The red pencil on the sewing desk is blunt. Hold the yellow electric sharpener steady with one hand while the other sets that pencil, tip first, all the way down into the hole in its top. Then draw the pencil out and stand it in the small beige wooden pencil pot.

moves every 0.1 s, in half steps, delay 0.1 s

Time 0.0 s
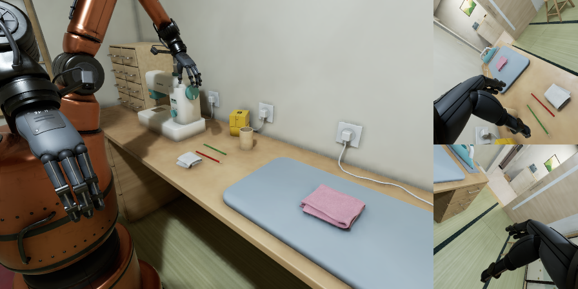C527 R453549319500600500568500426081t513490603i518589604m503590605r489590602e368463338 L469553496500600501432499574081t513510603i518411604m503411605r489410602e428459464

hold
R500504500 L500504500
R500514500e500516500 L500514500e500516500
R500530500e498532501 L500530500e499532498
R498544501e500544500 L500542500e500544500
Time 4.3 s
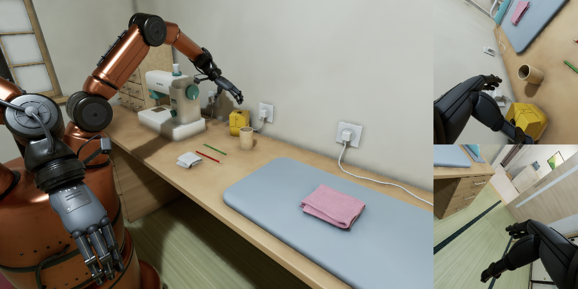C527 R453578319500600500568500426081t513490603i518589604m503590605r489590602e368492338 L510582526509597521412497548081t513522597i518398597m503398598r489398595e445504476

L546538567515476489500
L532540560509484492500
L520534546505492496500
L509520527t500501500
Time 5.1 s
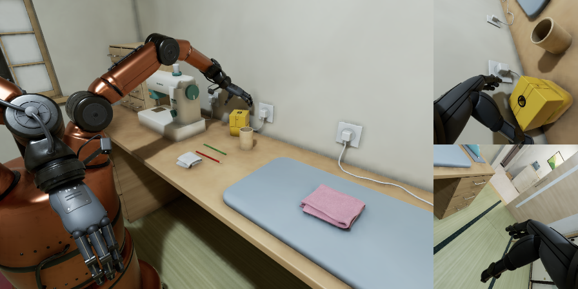C527 R453578319500600500568500426081t513490603i518589604m503590605r489590602e368492338 L522592544511594532405500533081t513523596i518398597m503398598r489398595e452519484

hold
L501522497
L504546494500502500500
L502552495
L501544497
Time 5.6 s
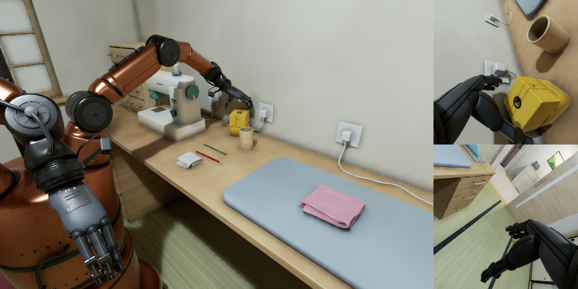C527 R453578319500600500568500426081t513490603i518589604m503590605r489590602e368492338 L522597543511594532406500533081t513523596i518398597m503398598r489398595e452522485

L499538498
L499534498
L501520497
L500506500
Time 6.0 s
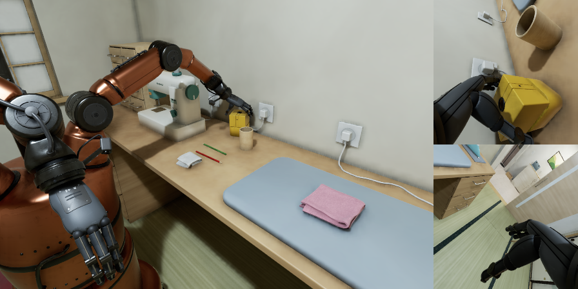C527 R453578319500600500568500426081t513490603i518589604m503590605r489590602e368492338 L522606543511594532406500533081t513523596i518398597m503398598r489398595e453526486

hold
hold
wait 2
Lt500495503i500508505m500506504r500505503
hold
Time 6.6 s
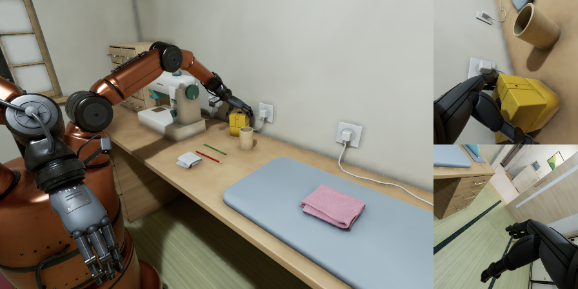C527 R453578319500600500568500426081t513490603i518589604m503590605r489590602e368492338 L522607543511594532406500533081t513523596i518399597m503398598r489398595e453526487

Li500509505m500506504r500505503
Lt500498501i500504501m500506503r500504503
L498500501t500498501m500506503r500504503
Lm500506502r500505503
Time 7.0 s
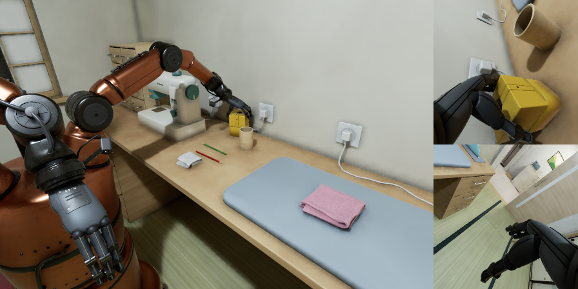C527 R453578319500600500568500426081t513490603i518589604m503590605r489590602e368492338 L522607543511594532406500534081t513517599i517406602m503406603r490404599e453526486

Lt500498501i500499499m500505501r500506502
Lt500497502i500498499m500505501r500506501
Lt500496502i500498499m500505500r500505501
Lt500495502i500498499m500506500r500506501
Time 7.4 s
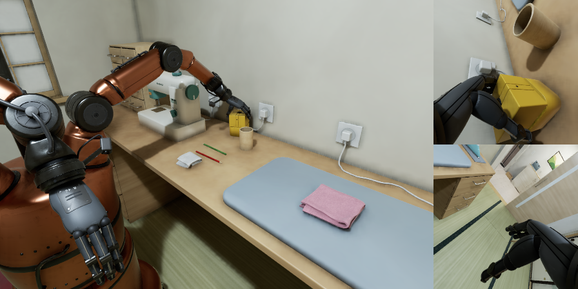C527 R453578319500600500568500426081t513490603i518589604m503590605r489590602e368492338 L522607543511594532406500533081t513515601i518405601m503413605r490411602e453526487

Lt500495502m500501500r500506500
Lr500505500
Lm500502500r500499500
Lt500490502i500505502m500506500
Lt501482503i500509504m500508501r500501501
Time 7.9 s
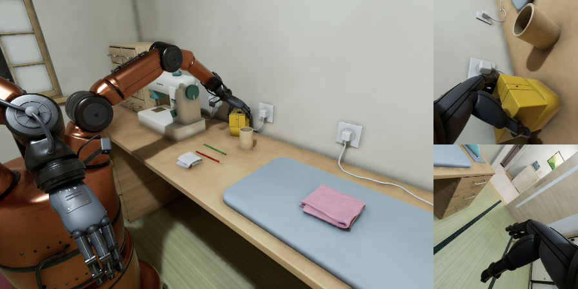C527 R453578319500600500568500426081t513490603i518589604m503590605r489590602e368492338 L522607543511594532406500534081t512511603i518404600m503414605r490414602e453526487

Lt501481503i500510504m500509501r500505501
L500496500t500483503i500510504m500516500r500506501
L500490500t500481503i500513504m500517499r500506501
L495486493500504500500i500512504m500516499
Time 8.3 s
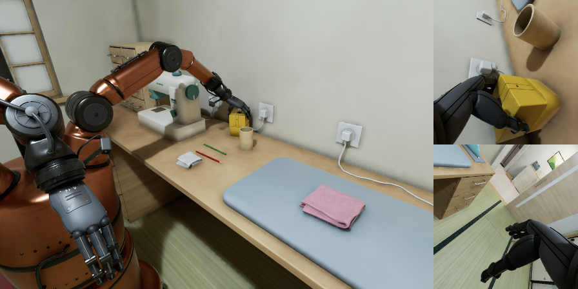C527 R453578319500600500568500426081t513490603i518589604m503590605r489590602e368492338 L522607543512594532406500534081t513506604i518409602m503415605r489414602e453526487

L488486483502510499500t499478503m500514499
L481486471502516499500
L475486463502520499500t497476503i500510503
L473486457500524500500
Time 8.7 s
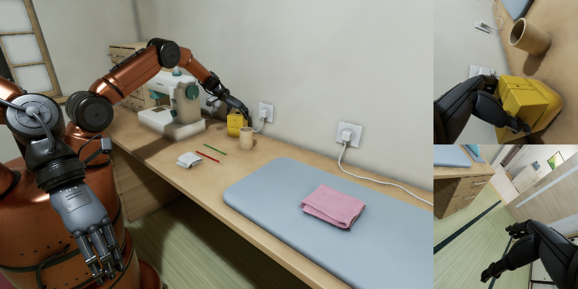C527 R453578319500600500568500426081t513490603i518589604m503590605r489590602e368492338 L519606539514594531409500542081t514508604i517409603m503416605r489416603e452523486

L473490457500524500500
L471492458500524500500
L472492460500524500500
L474492459499522498500
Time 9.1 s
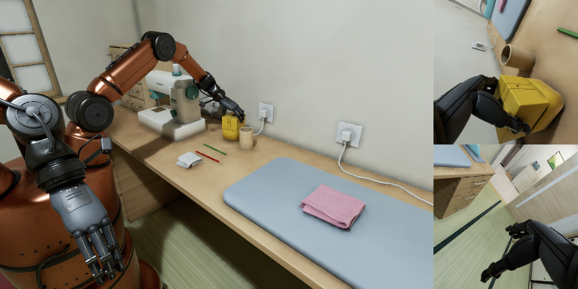C527 R453578319500600500568500426081t513490603i518589604m503590605r489590602e368492338 L514605530519594528418499557081t514508604i517409603m503416605r489416603e448517485

L473494457499522498500t496477503m500513500
L471494458500522500500
L471494458500522500500
L472492460500518500500
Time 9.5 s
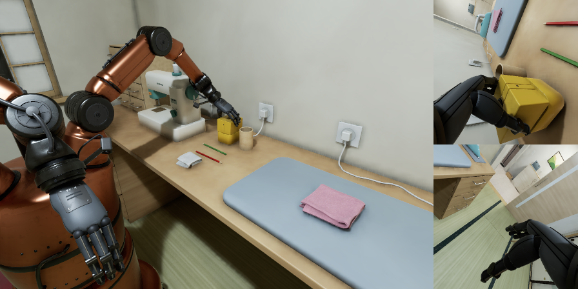C527 R453578319500600500568500426081t513490603i518589604m503590605r489590602e368492338 L508605521524594525428500570081t513508604i517409603m504416605r489416603e446512484

L472494460500518500500
L475494463500514500500
L480494467498508501500t496477503i501509503r501504501
L486496478498504501500
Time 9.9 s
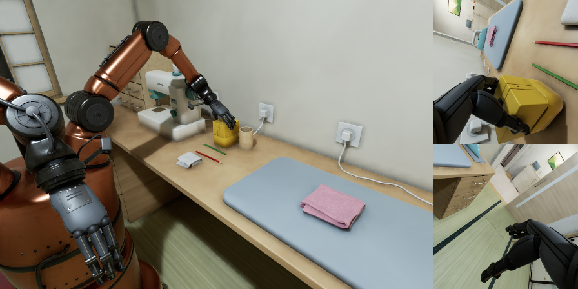C527 R453578319500600500568500426081t513490603i518589604m503590605r489590602e368492338 L503605513526594522436500577081t513508604i517409603m503416606r489415603e444508482

L492502491
L497504497
hold
hold
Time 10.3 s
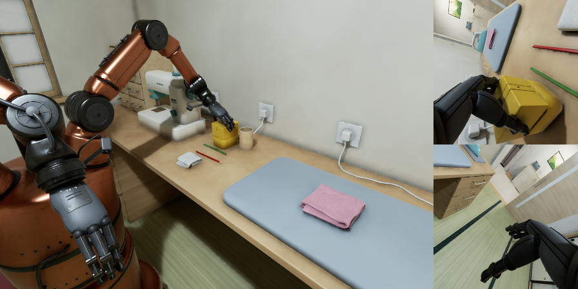C527 R453578319500600500568500426081t513490603i518589604m503590605r489590602e368492338 L502606511526594521437500578081t511508604i518409603m503416606r490415603e443507481

L497496497496502500500
L497494497493502499500
L495496498492500497500
L497496497493500499500
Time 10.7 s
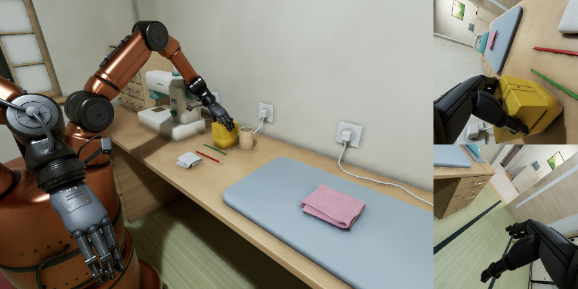C527 R453578319500600500568500426081t513490603i518589604m503590605r489590602e368492338 L502606510527595518438503578081t511508604i518409603m503416606r490415603e443508482

L497496499496500500500t499478503m501514499
L499498498
hold
hold
L499502498t501484503i499506502m500511500r500504501
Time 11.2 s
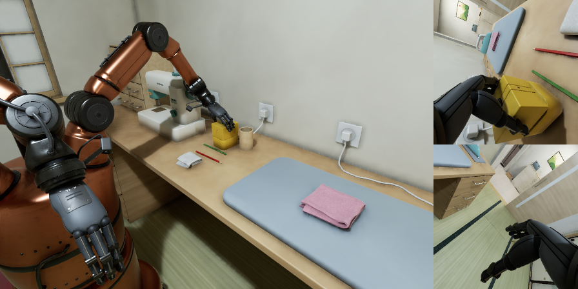C527 R453578319500600500568500426081t513490603i518589604m503590605r489590602e368492338 L502606510527595515437506578081t511508604i518409603m503416606r490415603e443509483

Lt500495501i500502501m500504500r500501500
Lt500501500i500499500m500499500r500499500
Lt500502499i501497498m500497500r500497500
Lt501503499i501496497m500495499r500494499
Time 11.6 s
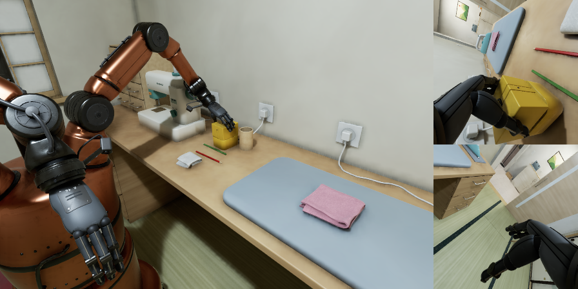C527 R453578319500600500568500426081t513490603i518589604m503590605r489590602e368492338 L502606510528595515437506578081t510510603i518407602m503415606r489414603e444509483

Lt502506497i500494495m500491497r500493497
Lt502506497i500495497
L498500501t501503499i499501501r500497498
L498494501t501499500i500505503
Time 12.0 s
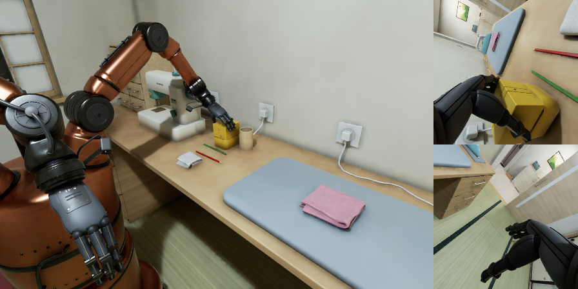C527 R453578319500600500568500426081t513490603i518589604m503590605r489590602e368492338 L502607510528595515437506578081t512516600i518402598m503407603r489407600e443509483

L498472501i500506504m501500500
L498448501i500505503r500499500
L491432493
L484434487i500501500
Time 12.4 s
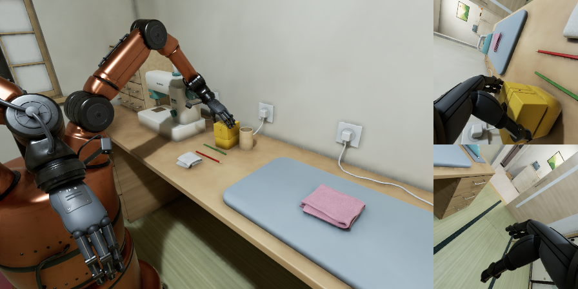C527 R453578319500600500568500426081t513490603i518589604m503590605r489590602e368492338 L502601510528595515437506578081t513515601i518406602m504405603r489406600e442506481

L487460490
Li500499499
L500500500500500500500
Li500499500
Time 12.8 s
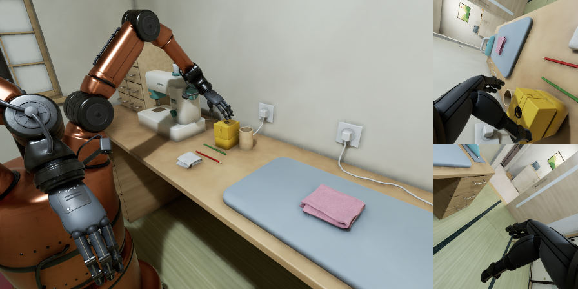C527 R453578319500600500568500426081t513490603i518589604m503590605r489590602e368492338 L499592508528595515437506578081t513515601i518407602m504405603r489405600e439500477

L501498497500498500500t500497502i500503502m500505502r500506502
L506498498498490501500
L514498496496480502500t500496502i500505502m500505502
L520496496493470503500i500501500m500499500
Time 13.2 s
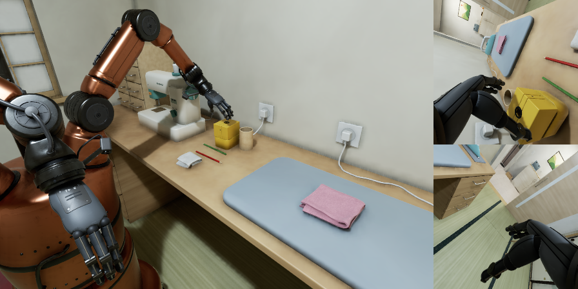C527 R453578319500600500568500426081t513490603i518589604m503590605r489590602e368492338 L500592508527595516435506576081t512513602i518408603m504409604r489409601e439500476

L522496495492466501500t500495501i500503501m500501500
L523496497492464501500t500498501i500501501
L523498497493464503500i500499500m500501500
L524498494493464503500t500495502i500502501m500503501
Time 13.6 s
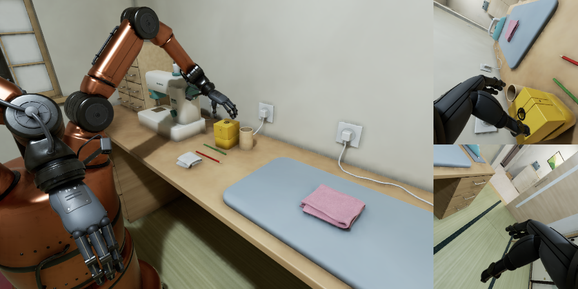C527 R453578319500600500568500426081t513490603i518589604m503590605r489590602e368492338 L504591507522596516419509557081t513509603i518411604m504410605r489411602e439498474

L524498494493464503500t501500500i500501500m500501501
L522498495493464503500t500501500
L522500495492466501500
L524500494492464501500
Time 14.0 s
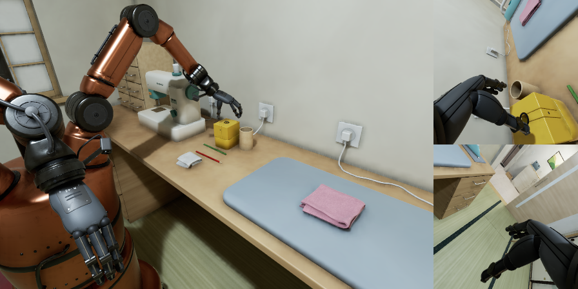C527 R453578319500600500568500426081t513490603i518589604m503590605r489590602e368492338 L509591506515598516406509533081t513508604i518414605m504412605r489411602e439497471

L524502494493464503500i500497499
L523502497493464503500
L523502497493464503500
L524502496493464503500
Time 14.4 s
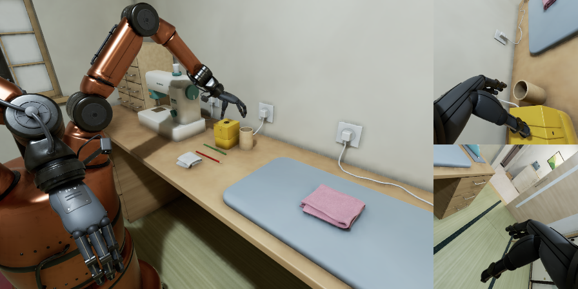C527 R453578319500600500568500426081t513490603i518589604m503590605r489590602e368492338 L514592505510599513401509506081t513509604i518414605m504412606r489411602e441496469

L524502496492464501500
L522504495492464501500
L520506496491466504500
L523506497491466504500
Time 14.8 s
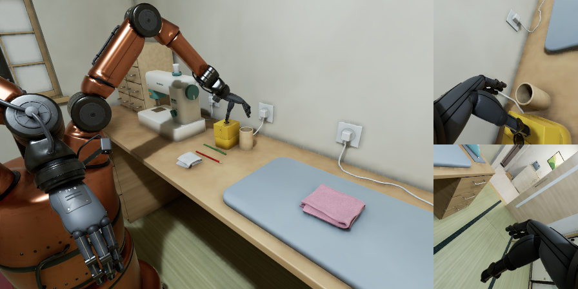C527 R453578319500600500568500426081t513490603i518589604m503590605r489590602e368492338 L519593504505599509403507478081t513509604i518414605m504412606r489411602e443497467

L524506496493464503500
L524506494493462503500
L524506494493464503500
L521504498494468501500
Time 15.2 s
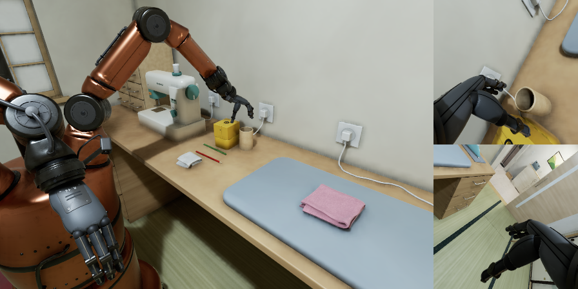C527 R453578319500600500568500426081t513490603i518589604m503590605r489590602e368492338 L524594503501600503411502454081t513509604i518413605m504412606r489411602e453500457

L514502498496476500500
L506500499498486501500
hold
hold
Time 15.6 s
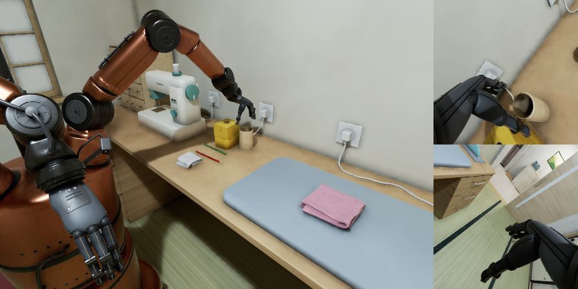C527 R453578319500600500568500426081t513490603i518589604m503590605r489590602e368492338 L527595502500600500421500439081t513509604i518413605m504412606r489411602e460504446

hold
hold
hold
L500524500
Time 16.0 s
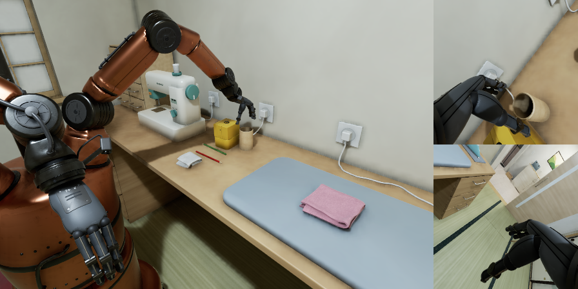C527 R453578319500600500568500426081t513490603i518589604m503590605r489590602e368492338 L527595502500600500421500439081t513509604i518413605m504412606r489411602e461505446

L503548497
L503556497
L503546497
L499538498
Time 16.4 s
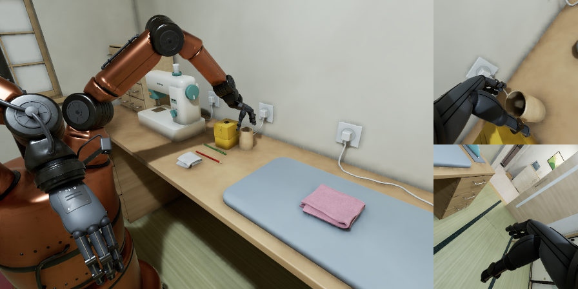C527 R453578319500600500568500426081t513490603i518589604m503590605r489590602e368492338 L528603502500600500421500439081t513509604i518413605m504412606r489411602e462508450

L499532498
L500518500
hold
hold
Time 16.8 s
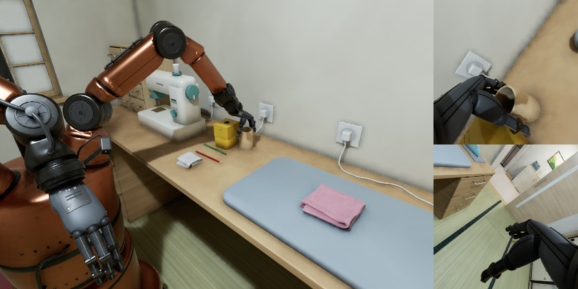C527 R453578319500600500568500426081t513490603i518589604m503590605r489590602e368492338 L528610502500600500421500439081t513509604i518413605m504412606r489411602e463510455

hold
L500500500t500497501i500504500m500504500r500506500
Li500504500
Li500503500m500504500r500506500
Lt500494501i500495499m500504500r500506500
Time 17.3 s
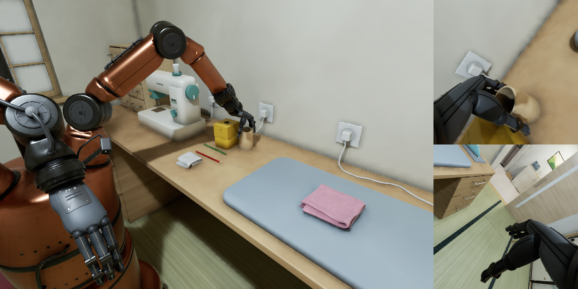C527 R453578319500600500568500426081t513490603i518589604m503590605r489590602e368492338 L528610502500600500421500439078t513508604i517418606m504415606r489416602e463511455

Lt500495500i500493498m500504500r500506500
Lt500496500m500504500r500506500
Lt500497500m500504500r500506500
Lt500496500m500505500r500506500
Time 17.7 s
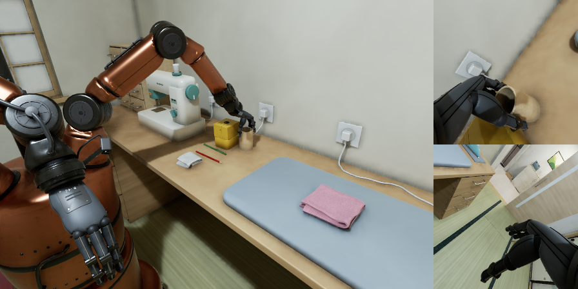C527 R453578319500600500568500426081t513490603i518589604m503590605r489590602e368492338 L528610502500600500421500439072t513502605i517415606m504419605r489423602e463511455

Lm500505500r500506500
Lt500497500m500505500r500506500
Lt500497500m500505500r500505500
Lt500497500m499505500r500505500
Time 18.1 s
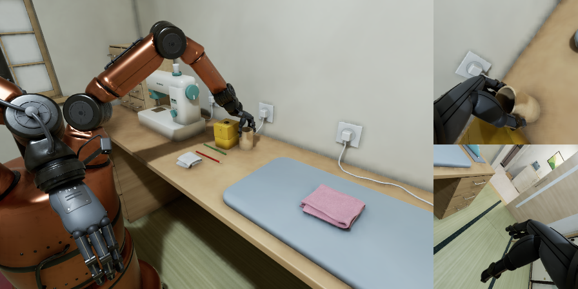C527 R453578319500600500568500426081t513490603i518589604m503590605r489590602e368492338 L528610502500600500421500439065t513498605i517415605m504425605r489430602e463511455

Lm499500500r500505500
Lt500497500r500505500
Lt500497500r500502500
Lr500499500
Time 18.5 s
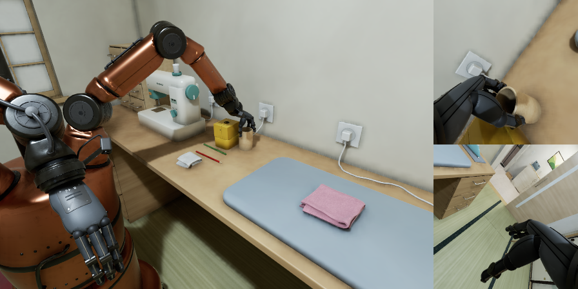C527 R453578319500600500568500426081t513490603i518589604m503590605r489590602e368492338 L528610502500600500421500439062t513495605i517414605m503427606r489435602e463511455

Lt500498500i500501500m500502500r500490500
Lt500494500i500503501m500503500
Lt500490499i500505501m500504499
L500496500t500491500
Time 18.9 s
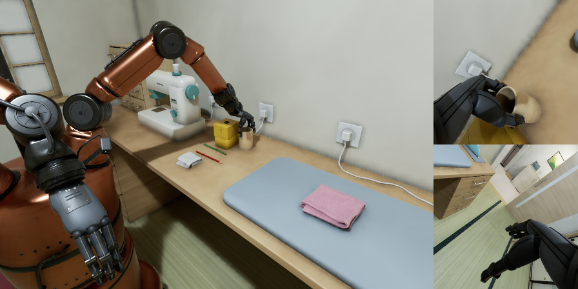C527 R453578319500600500568500426081t513490603i518589604m503590605r489590602e368492338 L528610502500600500421500439058t513493605i517417606m503427606r489428602e463511455

L500492500t500491499i500503500m501506499r501502500
L507492495i500503500m501509499
L515492489
L523494483t499492499i500502500r500502500
